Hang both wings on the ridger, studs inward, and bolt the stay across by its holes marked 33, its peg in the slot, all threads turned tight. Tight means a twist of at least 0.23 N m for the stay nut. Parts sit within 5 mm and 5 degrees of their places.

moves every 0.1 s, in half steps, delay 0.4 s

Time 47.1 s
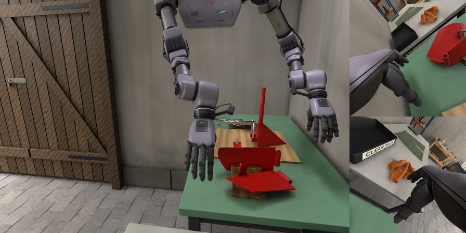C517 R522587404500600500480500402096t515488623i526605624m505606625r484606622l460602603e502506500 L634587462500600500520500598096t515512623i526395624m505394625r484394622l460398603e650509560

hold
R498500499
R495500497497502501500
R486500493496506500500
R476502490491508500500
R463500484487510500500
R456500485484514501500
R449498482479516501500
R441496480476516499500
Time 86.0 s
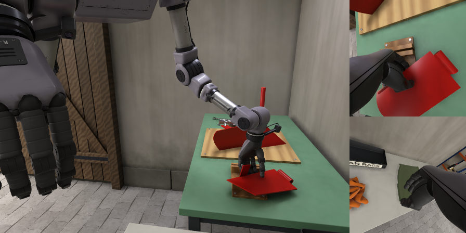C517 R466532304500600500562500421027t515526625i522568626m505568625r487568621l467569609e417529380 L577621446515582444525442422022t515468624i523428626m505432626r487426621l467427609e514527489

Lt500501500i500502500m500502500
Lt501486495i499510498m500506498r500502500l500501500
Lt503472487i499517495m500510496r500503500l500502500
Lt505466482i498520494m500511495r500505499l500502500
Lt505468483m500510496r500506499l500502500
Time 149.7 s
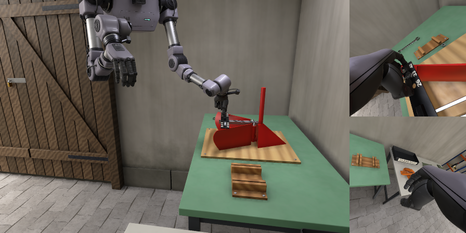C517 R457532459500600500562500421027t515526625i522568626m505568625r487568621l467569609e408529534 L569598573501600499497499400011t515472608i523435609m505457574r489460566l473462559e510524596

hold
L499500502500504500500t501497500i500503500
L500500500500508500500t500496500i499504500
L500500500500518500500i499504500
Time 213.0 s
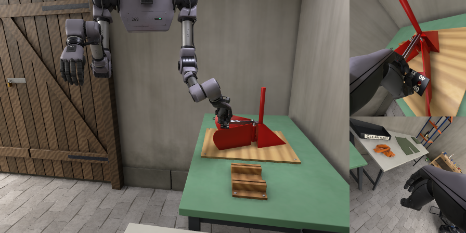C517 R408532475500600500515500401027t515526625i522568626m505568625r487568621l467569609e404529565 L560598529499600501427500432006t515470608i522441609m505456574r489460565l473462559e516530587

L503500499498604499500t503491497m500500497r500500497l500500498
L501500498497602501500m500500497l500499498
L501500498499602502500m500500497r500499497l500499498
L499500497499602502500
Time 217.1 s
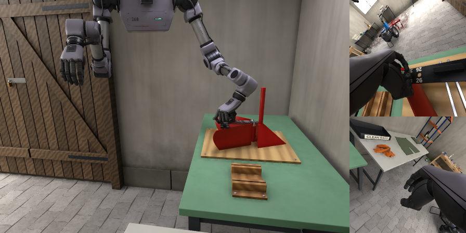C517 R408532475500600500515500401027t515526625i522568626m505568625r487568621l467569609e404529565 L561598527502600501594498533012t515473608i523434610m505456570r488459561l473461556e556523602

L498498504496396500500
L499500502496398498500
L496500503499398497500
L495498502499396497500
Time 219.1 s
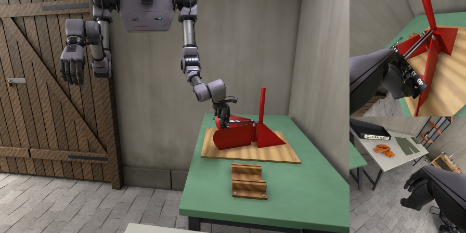C517 R408532475500600500515500401027t515526625i522568626m505568625r487568621l467569609e404529565 L560598529500600499466499406011t516473608i522435610m505457574r489460566l473463559e522528577

L500500500500504500500t500497500i500503500
L502500501500510500500t500495500i500505500
L500502500500526500500i500505500
L502500501500542500500t500497500i500505500
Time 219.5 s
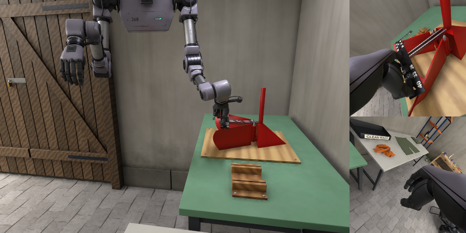C517 R408532475500600500515500401027t515526625i522568626m505568625r487568621l467569609e404529565 L560598529500600500480500402011t516473608i522435610m505457574r489460566l473463559e524527575

L500500504500564500500t500502500i500501500
L501502503500584500500t500499498i500504497m500500499
L501502503500594500500t501494497i500507496m500500497r500500497l500500498
L504500502498600499500t501490496i499509495
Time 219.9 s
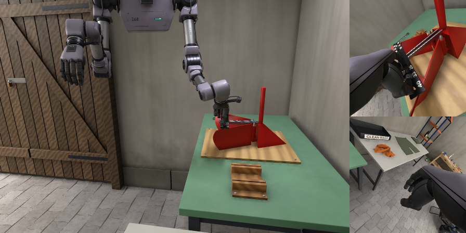C517 R408532475500600500515500401027t515526625i522568626m505568625r487568621l467569609e404529565 L560598529500600500467500406005t516469609i522440610m505457574r489460566l473463559e522528577

L504500502498602499500t501491497m500500497r500500497l500500497
L503500499498604499500t501490496i499510495m500500497r500500497
L503500499498604499500m500500497l500500498
L503500499498604499500m500500497r500500497l500500498
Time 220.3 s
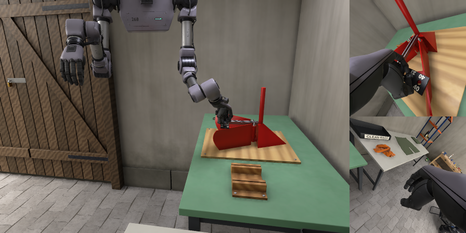C517 R408532475500600500515500401027t515526625i522568626m505568625r487568621l467569609e404529565 L561598529499600500423500436005t516469608i522441609m505457573r489460565l473463559e516530588

L503500499498604499500m500500497r500499497l500500498
L501500498498602499500
L501500498499600502500t503491497m500500497r500499498l500499498
L501500498499604502500
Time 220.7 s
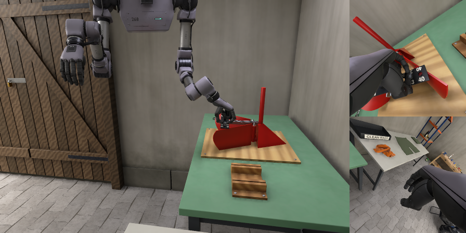C517 R408532475500600500515500401027t515526625i522568626m505568625r487568621l467569609e404529565 L562598529500600501401500516004t514468608i522441610m505456569r489460561l473463555e515530612

L501500498499604502500
L499502497499600502500t504491496i499510494m500499498r500499499l500499499
L499502497499602502500
L499502497499602502500
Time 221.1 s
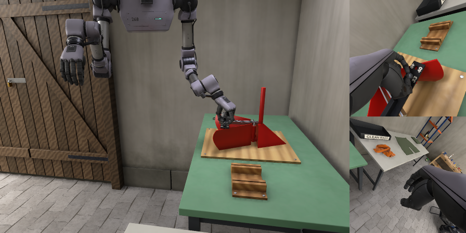C517 R408532475500600500515500401027t515526625i522568626m505568625r487568621l467569609e404529565 L562598529500600501441499581003t513468608i522441610m505456565r488459557l473462553e526528624

L497502496501604503500r500499499l500499499
L496500498501602503500
L496500498500602504500
L496500500503602504500
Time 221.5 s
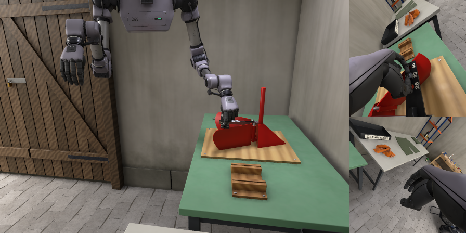C517 R408532475500600500515500401027t515526625i522568626m505568625r487568621l467569609e404529565 L562598528501600501503499600004t514467608i522441609m505456563r488458556l473461552e541525625

L497500501503602504500
L497500501501602503500
L496500503502602501500
L496500503502602501500
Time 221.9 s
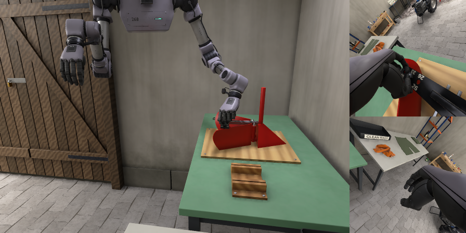C517 R408532475500600500515500401027t515526625i522568626m505568625r487568621l467569609e404529565 L562598527502600500572499570004t514467608i522441609m505455563r488457556l472460551e556522614

L498500504502602501500
L498500504503598499500
L498500504503588499500
L501500503503566499500
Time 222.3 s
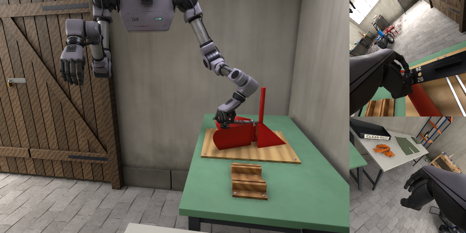C517 R408532475499600500514500401027t515526625i522568626m505568625r487568621l467569609e404529565 L560598527501600499599499489004t514467607i522441610m505455563r488457555l472460551e551524587

L501500503503538499500
hold
hold
Lt504492497i499511494
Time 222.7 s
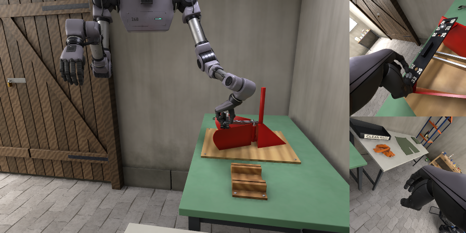C517 R408532475499600500515500401027t515526625i522568626m505568625r487568621l467569609e404529565 L560598527500600499575499433004t514467608i522441609m505455563r488457555l472460551e543524576

Lt503494498i499508496
L502500501500498500500t501498500i500503499
L502502501500494500500t500501500i500499500
L503502499500480500500
L503502499500464500500t500501500i500499500
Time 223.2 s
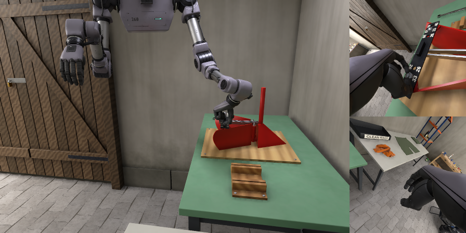C517 R408532475500600500515500401027t515526625i522568626m505568625r487568621l467569609e404529565 L560598528500600500562500422004t514467608i522441610m505455563r488457555l472460551e540524573

L503502499500436500500t500502500i500499500
L502502496500410500500t500503500i500497500
L504500497499398502500t500504500i500496500
L504498497497390501500t500502500i500496500
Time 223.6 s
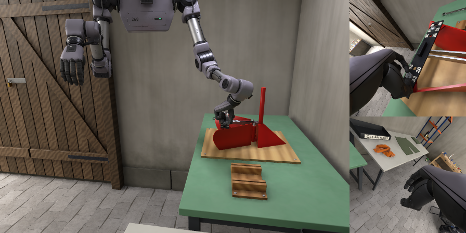C517 R408532475500600500515500401027t515526625i522568626m505568625r487568621l467569609e404529565 L560598528500600500570500428005t514468608i522440610m505455563r488457555l472460551e541523574

L504498500497388501500m500500501r500501501l500500501
L504500502497386501500m500501506r500502505l500501504
L504500502497386501500t501500501m500502507r500503506l501502505
L502500501496388503500m500501507r500502506l501502506
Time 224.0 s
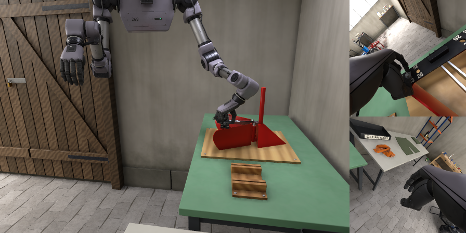C517 R409532475500600500515500401027t515526625i522568626m505568625r487568621l467569609e404529565 L561598527501600501600499497011t514472608i522436610m505455563r488457555l472460551e553523591

L501498503497388501500m500500506r500501505
L501498503497388501500r500500504l500500503
L499500502496394498500
L499500502496396498500
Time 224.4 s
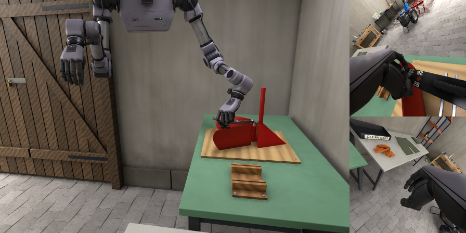C517 R408532475500600500515500401027t515526625i522568626m505568625r487568621l467569609e404529565 L562599527501600501569499573011t515472608i523434610m505457570r489460562l473462556e556522614

L496498503496396498500
L498498504499398497500
L496500503499396497500
L497500501499392497500
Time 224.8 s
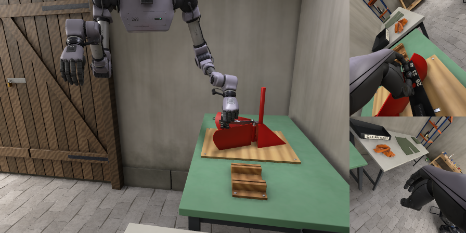C517 R408532475500600500515500401027t515526625i522568626m505568625r487568621l467569609e404529565 L562599528499600501495499600011t515472609i523434610m505457574r489460566l473462559e540525625

L495500502499388497500
L496498500502388496500
L496498500501388498500
L496498498501390498500
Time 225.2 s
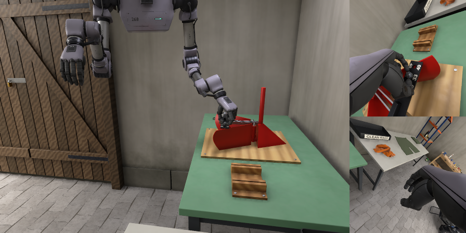C517 R408532475500600500515500401027t515526625i522568626m505568625r487568621l467569609e404529565 L562599529499600500433499574011t515472609i523434610m505457574r489460566l473462559e525528624

L496498498501388498500
L495498497503390499500
L495498497503388499500
L497498496503388499500
